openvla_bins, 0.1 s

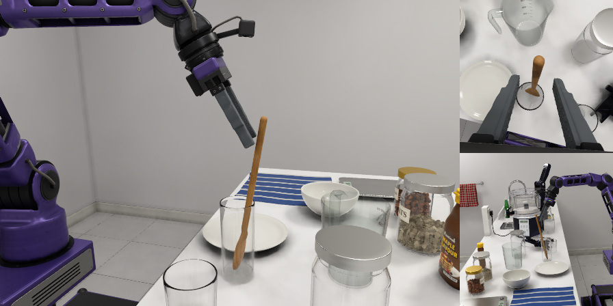R 31 -29 567, 49 85 19, -13 28 -95, 44. Camera 378, -2 -97 -23

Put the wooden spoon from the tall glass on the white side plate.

132 134 130 128 128 128 140
